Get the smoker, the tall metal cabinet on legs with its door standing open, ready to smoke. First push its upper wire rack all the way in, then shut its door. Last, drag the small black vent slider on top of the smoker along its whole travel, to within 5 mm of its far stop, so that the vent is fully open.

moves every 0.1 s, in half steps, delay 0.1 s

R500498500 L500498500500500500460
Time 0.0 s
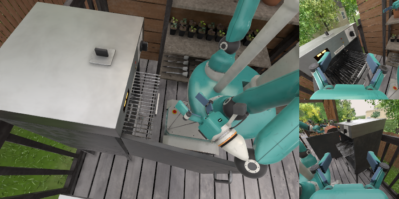C564 R548601451443507418419508558096e620570443 L534601301442507581576540551096e611565301

L499500503501498497460
L498502508498496494460
L496502515497492488460
L493506522495488482460
L492508527494486477460
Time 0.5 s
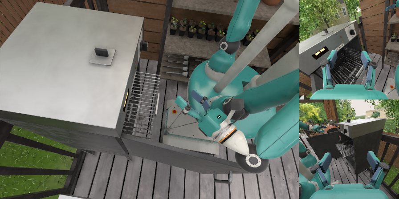C564 R548601451443507418419508558096e620570443 L533602303439512579577536553061e614565303

L491510530495486475460
L490510531494484473460
L490510531494482473500
L491510530494482473500
L491512530493484471500
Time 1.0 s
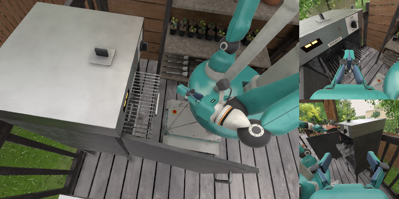C564 R548601451443507418419508558096e620570443 L530605312434532568575521563000e628568306

L491512530491484472500
L490510528492482474500
L491510530495482475500
L491510530495484475500
L490508528495484475500
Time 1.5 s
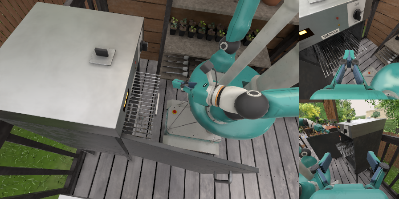C564 R549601451443507418419508558096e620570443 L528609320435552555568508573000e637574291

L490506524495486479500
L494504519497488485500
L498502511498492489500
L499500506498496494500
hold
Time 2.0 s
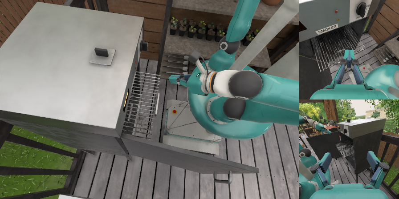C564 R548601451443507418419508558096e620570443 L526611325439564547561501579000e631576280

hold
hold
hold
hold
L503498501
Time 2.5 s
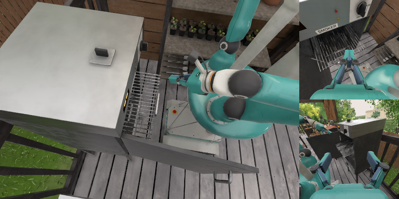C564 R548601451443507418419508558096e620570443 L526611325439564547561501579000e631576279

hold
hold
hold
hold
L500500500
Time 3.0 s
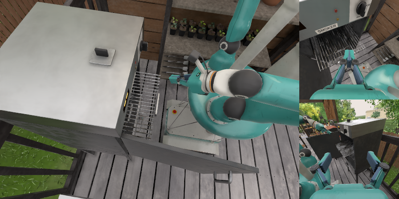C564 R548601451443507418419508558096e620570443 L526611325439564547561501579000e631576279

L500504500
R500496500e502510496 L500508500e500510500
Re504516495 L500512500e499518498
Re504518495 L500514500e499520498
Re504518495 L500516500e500520500
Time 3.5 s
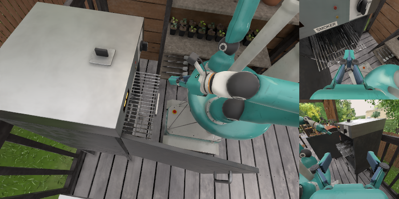C564 R548601451443507418419508558096e620572443 L526614325439564547561500579000e631579279

Re504522492 L502520499e500524500
Re504526492 L502524499e500528500
Re504528492 L500528500e500530500
Re504530492 L500530500e497532499
R500496500e504534492 L500534500e500536500
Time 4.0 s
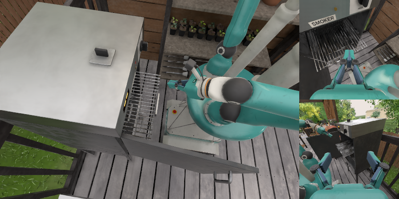C564 R548601451443507418419508558096e621577441 L526620325439564547561500579000e631585279

Re505536494 L500536500e500538500
Re505538494 L500538500e500540500
Re504540495 L500538500e500540500
Re502540496 L500540500e500542500
Re502540496 L502542499e500542500
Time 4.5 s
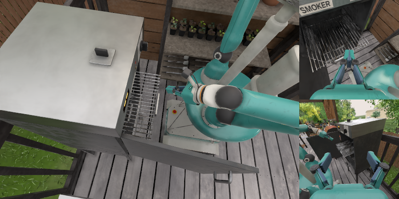C564 R548601451443507418419508558096e622590439 L526632325439564547561501579000e631597279

Re502540499 L502544499e500542500
Re502542499 L500544500e500540500
Re500542500 L500544500e498540501
Re500542500 L500544500e498540501
Re498542501 L500540500e500542500
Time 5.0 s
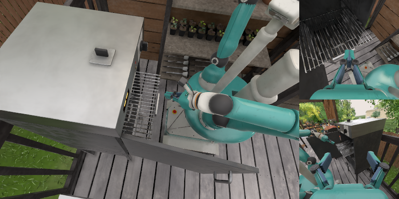C564 R548601451443507418419508558096e623598439 L526644325439564547561500579000e631606280

Re498542504 L500538500e499542498
Re496542505 L500538500e500542500
Re496542505 L500538500e500542500
Re495544506 L500538500e500542500
Re493544507 L500536500e499542498
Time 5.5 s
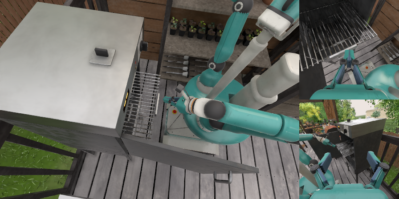C564 R548601451443507418419508558096e622610440 L526655325439564547561500579000e631617280

Re493544507 L500534500e499542498
Re491544508 L500532500e499542498
Re490546510 L502530499e499542498
Re490540510 L502528499e499536498
Re491532508 L501526502e499528498
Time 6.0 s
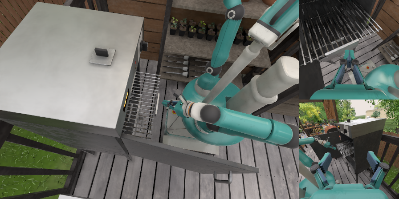C564 R548601451443507418419508558096e619622443 L526664325439564547561501579000e631629279

Re493526507 L501522502e497522499
R500500500e495522506 L500518500e498518501
Re495518503 L500514500e498516501
L500512500e500512500
L500508500e500508500
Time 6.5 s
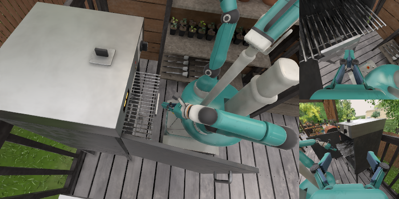C564 R548601451443507418419508558096e617630445 L526670325439564547561501579000e631636279

Le500504500
hold
hold
L489500502
L478502503
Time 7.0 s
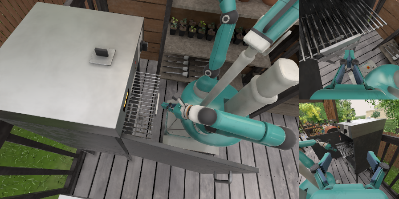C564 R548601451443507418419508558096e616631445 L526671325439564547561501579000e631636279

L469502504
L460500505
L445498508
L432498510
L421498512
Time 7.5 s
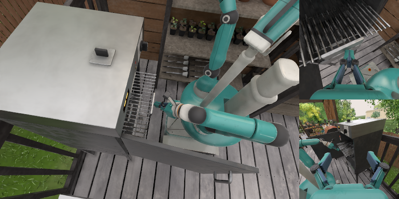C564 R548601451443507418419508558096e616630445 L513671327439564547561500579000e617631282

L417498513
L417498513
L421498512
L434498509
L448498506
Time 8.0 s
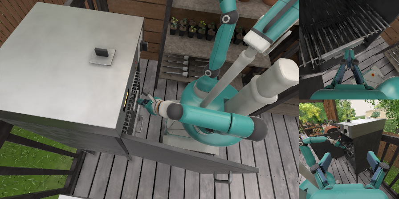C564 R548601451442507418419508558096e616630445 L492671330439564547561500579000e597628286

L463498506
L473498504
L478498503
L482498502
L488498501
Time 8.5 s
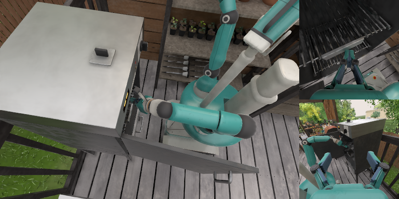C564 R549601451443507418419508558096e616630445 L485671331439564547561500579000e590629287

L491498501
hold
hold
L514492495
L535484488500498500500
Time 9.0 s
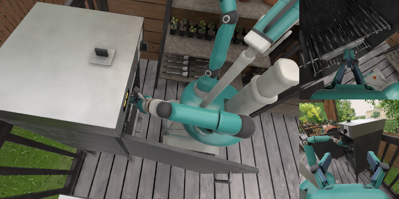C564 R549601451443507418419507558096e616630445 L485671331439564547561500579000e590629288

L567474478
L587462468500498500500
L588450459500494500500
L581440452501492497500
L568430447499490496500
